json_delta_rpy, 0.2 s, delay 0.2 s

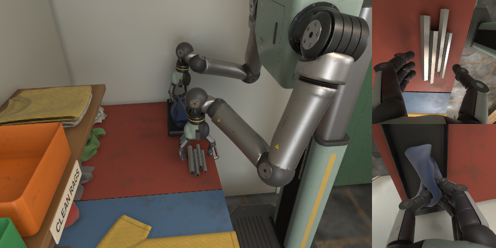R 412 -326 906, 16 0 -99, 99 0 16, 0, tips 0 -4 143, 23 0 144, 0 13 148, -23 3 144. L 359 16 849, 0 0 -100, -100 3 0, 79, tips 0 49 145, 23 -47 147, 0 -48 146, -23 -48 147. Base. Camera 444 830 1511, -5 -84 -54, -100 7 -3

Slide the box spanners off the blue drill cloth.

{"right": {"position": {"x": 6.5, "y": 9.9, "z": 11.0}, "rotation": {"roll": 0.0, "pitch": -2.1, "yaw": 0.0}}, "left": {"position": {"x": 7.5, "y": 12.8, "z": 4.4}, "rotation": {"roll": 0.0, "pitch": -0.9, "yaw": -5.5}, "grip": 0.54, "thumb": {"thumb_x": 0.0, "thumb_y": -3.1, "thumb_z": 0.0}, "index": {"index_x": 0.0, "index_y": 2.0, "index_z": 0.0}, "middle": {"middle_x": 0.0, "middle_y": 2.4, "middle_z": 0.0}, "ring": {"ring_x": 0.0, "ring_y": 2.3, "ring_z": 0.0}}}
